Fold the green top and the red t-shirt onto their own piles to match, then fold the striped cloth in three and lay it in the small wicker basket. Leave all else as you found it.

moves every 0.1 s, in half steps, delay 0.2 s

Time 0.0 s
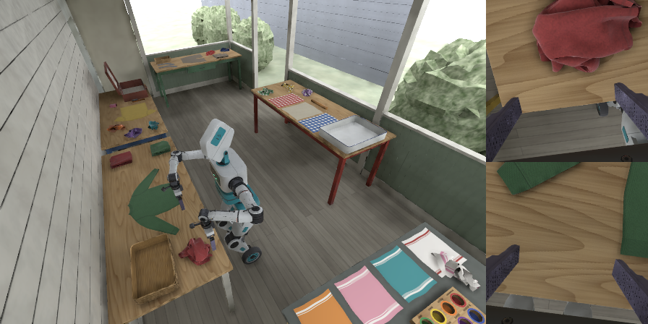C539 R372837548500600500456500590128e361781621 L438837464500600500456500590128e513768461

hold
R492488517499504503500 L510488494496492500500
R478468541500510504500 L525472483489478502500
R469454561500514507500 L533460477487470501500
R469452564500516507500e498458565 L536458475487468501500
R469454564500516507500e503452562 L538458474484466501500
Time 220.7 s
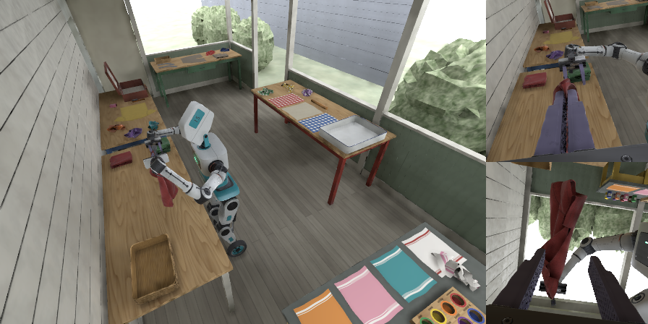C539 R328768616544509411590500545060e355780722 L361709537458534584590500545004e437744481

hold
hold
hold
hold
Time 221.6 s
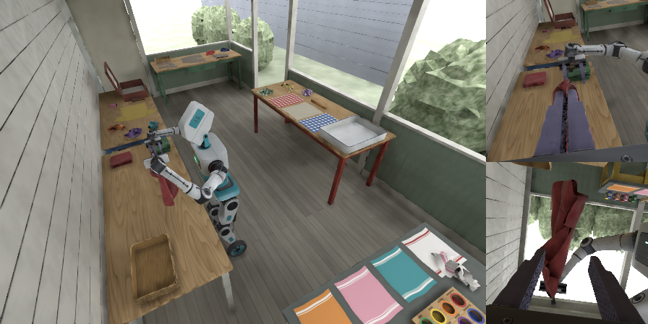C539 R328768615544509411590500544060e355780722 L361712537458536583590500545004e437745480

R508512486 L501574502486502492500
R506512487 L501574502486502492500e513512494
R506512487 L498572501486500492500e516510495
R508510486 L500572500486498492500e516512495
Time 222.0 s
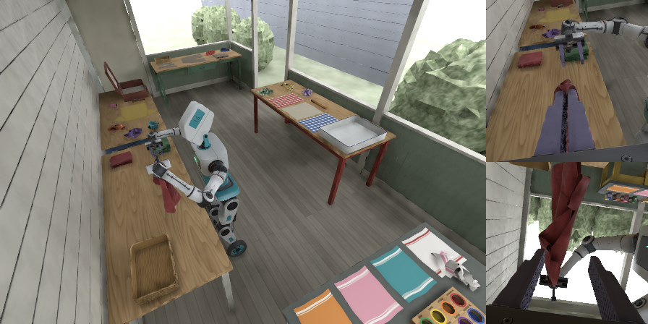C539 R330770612544509411590500545060e354781721 L361728537461546580590500544004e440750478

R508510486 L500572500484500493500
R506512487 L500572500487500494500
R506512487 L500572500487500494500
R506512487 L500568500487500494500
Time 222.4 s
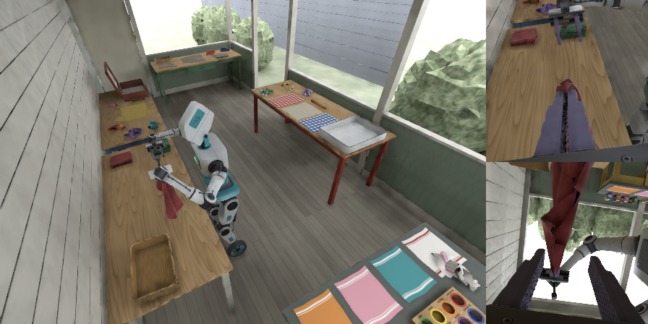C539 R331773609544509411590500545060e354782720 L361744537463557574590500544004e443753477

R505506492 L500542500491500496500
R501502497 L500514500496500498500
hold
hold
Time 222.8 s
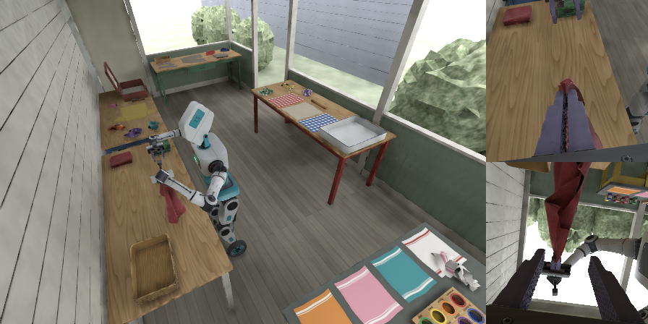C539 R332775607544509411590500545060e354784720 L361757537466564569590500544004e444756476

hold
hold
L500498500
hold
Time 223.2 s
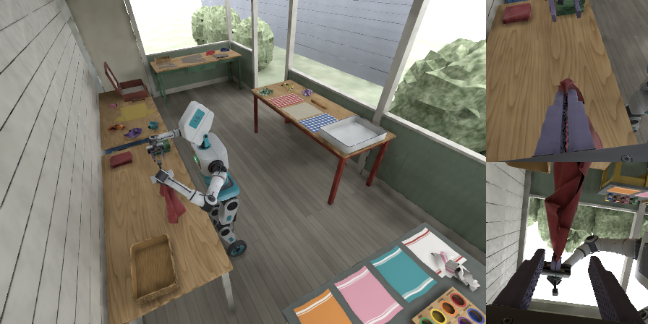C539 R332775607544509411590500545060e354784720 L361757537466564568590500544004e444756477

L500498500
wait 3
R513516476496508498497
R524532450492516498495
R530538442492520498500
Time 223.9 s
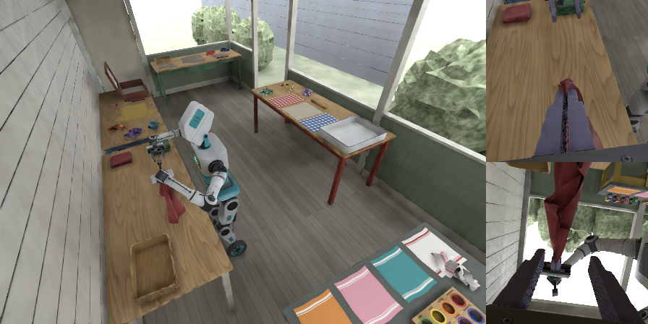C539 R332775607544509411590500545060e354784720 L361757537466564569590500544004e444756477

R527536441492520498495e509508504
R527538441491518496500
R527538441491518496497
R528538443492520498500
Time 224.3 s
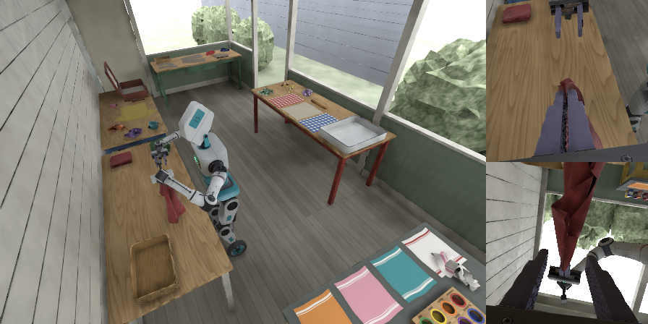C539 R338782595532502405595501533052e357785722 L361757537466564569590500544004e444756477

R527538444492520498497
R527538444492518498500
R527534444493516497500
R519520444496510498500
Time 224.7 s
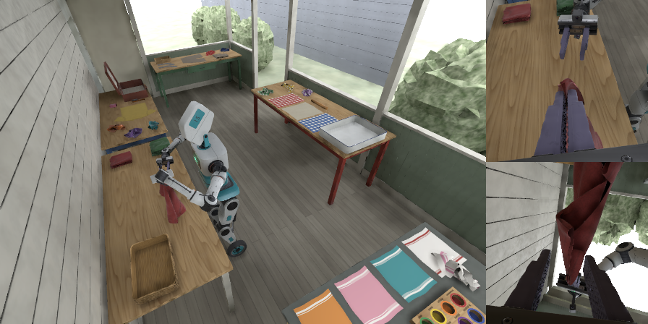C539 R344791582519495402598501519046e357795719 L361757537466564569590500544004e444756477

R510504444
R506496445
R506496445
R506496445
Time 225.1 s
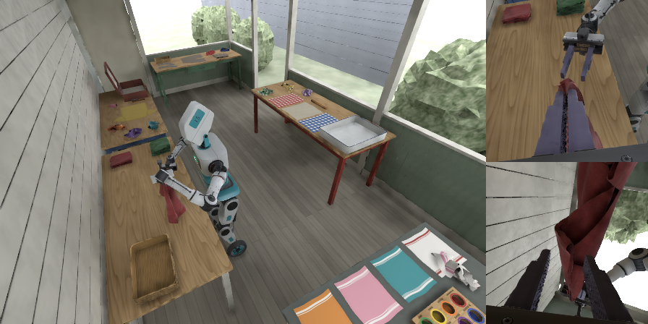C539 R348795568511491401599500511046e352805707 L361757537466565568590500544004e444756477

R506494449
R504496469
R501500490
hold
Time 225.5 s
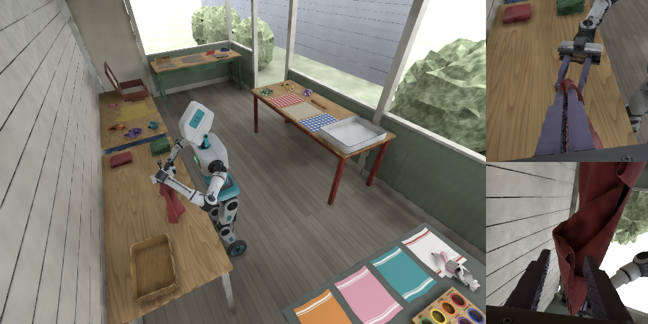C539 R349794557511491401599500511046e345805699 L361757537466564568590500544004e444756477

hold
hold
hold
hold
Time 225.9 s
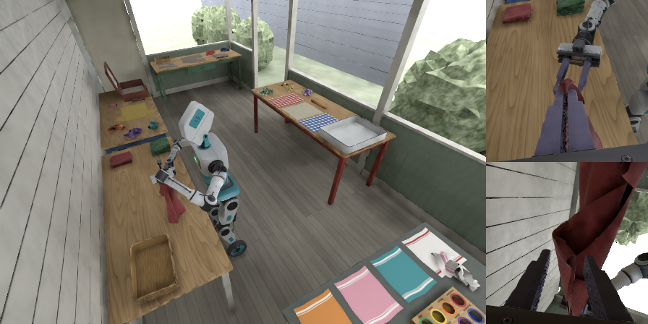C539 R349794556511491401599500511046e344804698 L361757537466564569590500544004e444756477

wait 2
R502498485
R504496472
R504496465
R504496465
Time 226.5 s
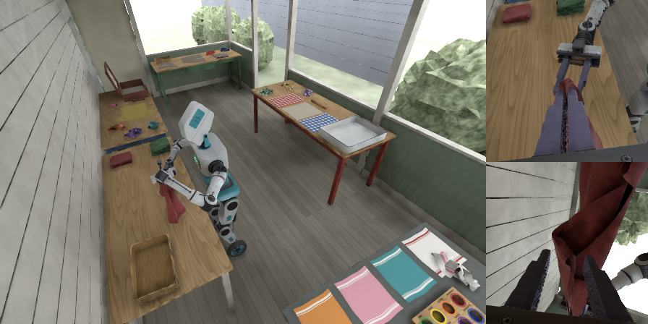C539 R349794555511491401599500511046e343804697 L361757537466564569590500544004e444756477

R504496465
R504498469
R503498482
R500500493
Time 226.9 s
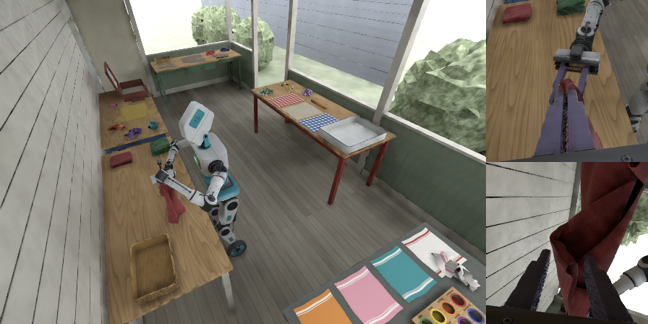C539 R350793546511491401599500511046e338803687 L361757537466564568590500544004e444756477

hold
R500500500500502500489
hold
hold
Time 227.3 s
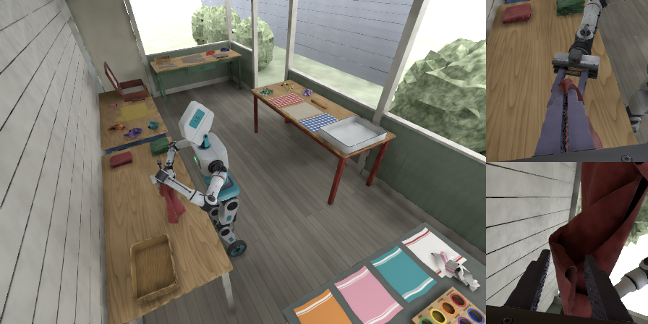C539 R350793545511491401599500511046e337802686 L361757537466564569590500544004e444756477

hold
hold
hold
R500500500500498500490
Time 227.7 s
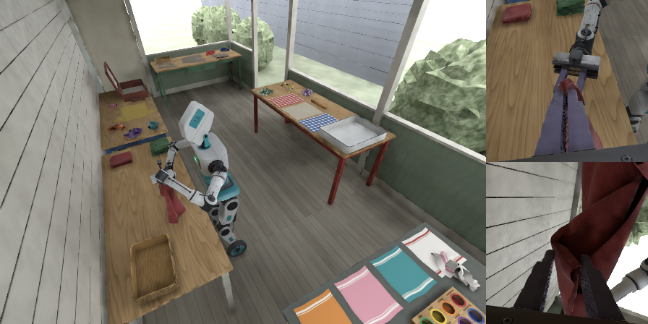C539 R350793545510491401599500510035e337802686 L361757537466564569590500544004e444756477

R500500500500500500490
R500500500500500500497
hold
hold
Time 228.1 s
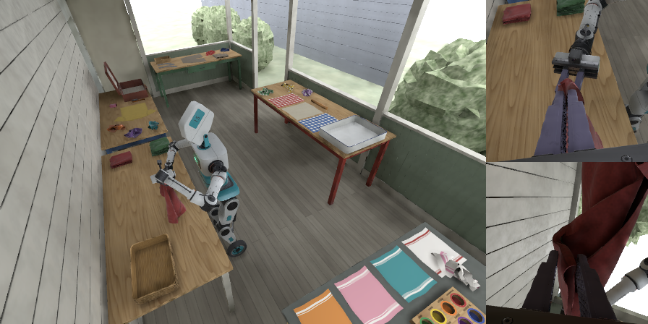C539 R350793545511491401599500511025e337802686 L361757537466564569590500544004e444756477

hold
hold
hold
R500500500500500500490
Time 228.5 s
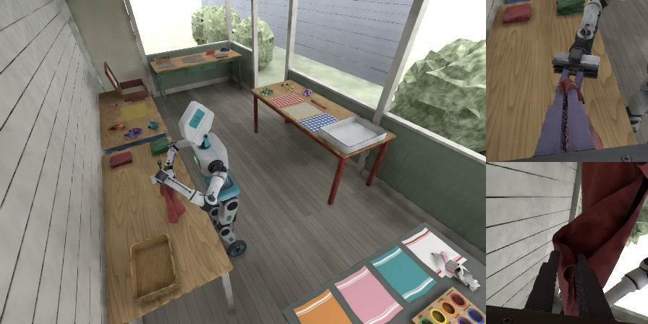C539 R350792545511491401599500511022e337802686 L361757537466564569590500544004e444756477

hold
hold
hold
R500500500500500500494
R500500500500500500494
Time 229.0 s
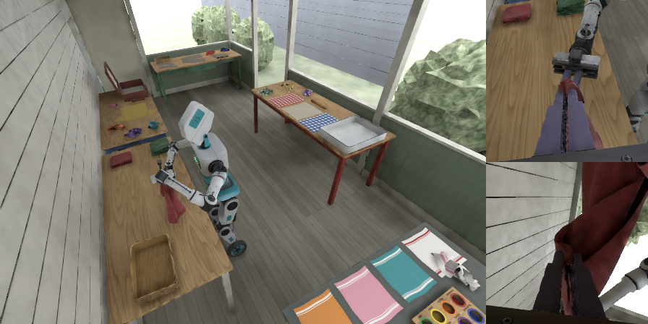C539 R350792545511491401599500511012e337802686 L361757537466564569590500544004e444756477

hold
hold
hold
hold
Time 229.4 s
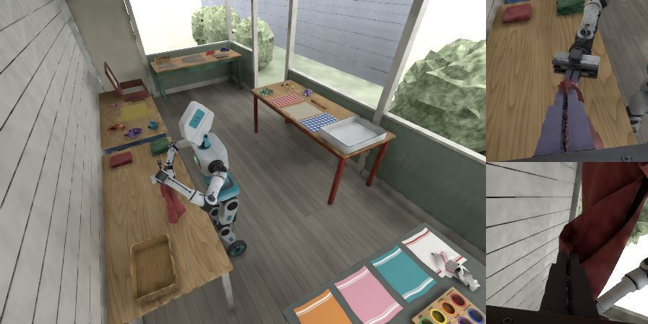C539 R350792545511491401599500511003e337802686 L361757537466564569590500544004e444756477

hold
hold
hold
hold
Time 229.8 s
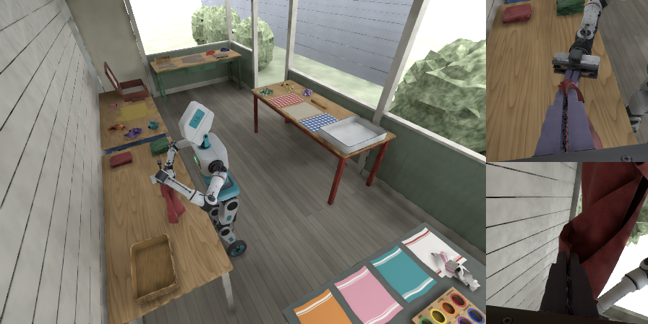C539 R350792545511491401599500511003e337802686 L361757537466564569590500544004e444756477

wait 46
R495486515504496500500
R488472531508492502500 L500500500503500501500
R486466534511492503500
R488466533513490502500 L500498500501500502500
R488466533511490503500 L502498499501500502500
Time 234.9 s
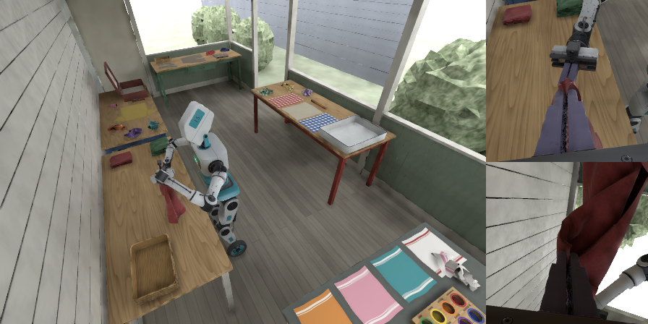C539 R349789549514495401599500514003e336796690 L361757537466564569590500545004e444756477

R486466534511490503500 L502500499503500501500
R488466533511490503500 L501500502503500501500
R487466532511490503500e504438526 L500500500503500501500
R491460527514490503500e502434515 L499500503504500502500
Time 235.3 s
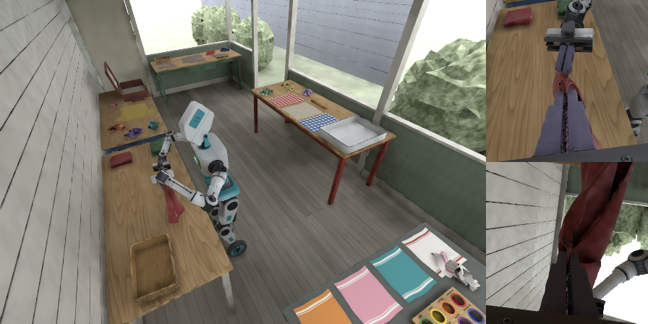C539 R346781556521504402598500521003e334781697 L361757537465562570589500545004e445757476

R495452522515488505500e500442507 L496500505504500502500
R498450520513486506500e501450502 L497498507504500502500
R496448521513486506500 L497498507504500502500
R496448521515486505500 L497500507504500502500
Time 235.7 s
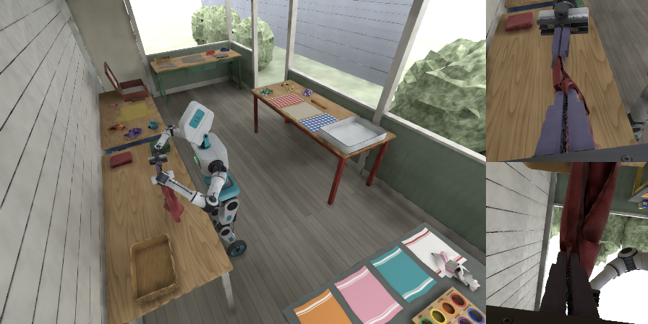C539 R344772562529515406596500530003e335768700 L361757538464560572590500544004e446758476

R497448518515486505500 L495498508504500502500
R497448518513486506500 L495498508504500502500
R495448519512486504500 L496498509506500501500
R498448513512492504500 L494498513507500503500
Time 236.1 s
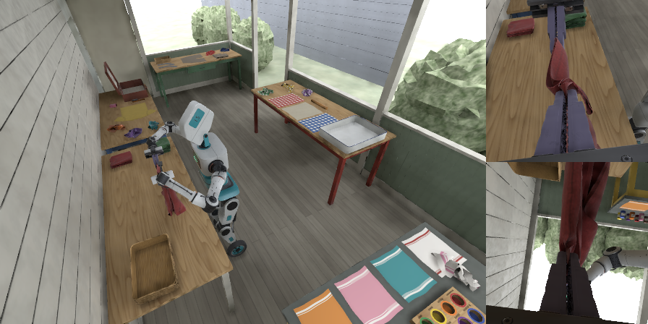C539 R344761566538526411592500539003e335758699 L360757540463557573590500545004e446758476

R503448505510498505500 L492498517508500505500
R506448501510500505500 L491498520509500504500
R506448501510500505500e506456482 L491498520510500505500
R504448502510500505500e507454481 L490498518510500505500e503506501
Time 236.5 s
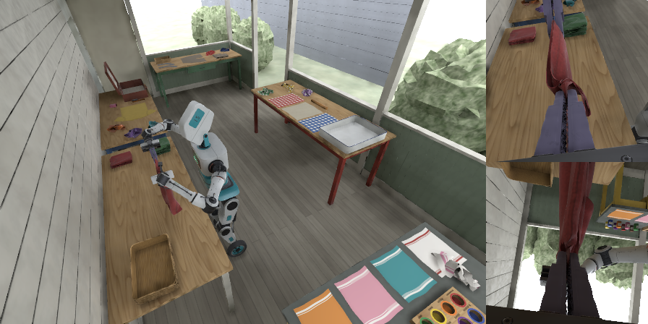C539 R344749569541535416590500544003e334750695 L358756543462553576590500544004e446760476

R504448502508500505500e506460480 L490496518509500504500
R504448502508500505500e507460477 L491496520509500504500
R504452502509500504500 L491500520508500505500
R503470501 L495500510505500504500
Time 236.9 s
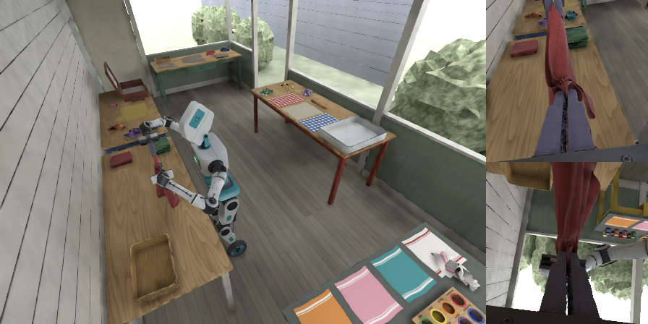C539 R345738569540543419590500544003e335741691 L356755547461546580590499544004e446761476

R502488499501500502500
R498498501
hold
hold
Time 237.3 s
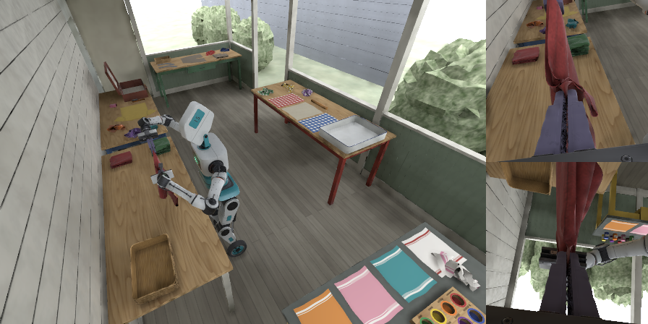C539 R345733569539547421590500544003e336736687 L355755549460542581590500544004e446763476

hold
hold
hold
hold
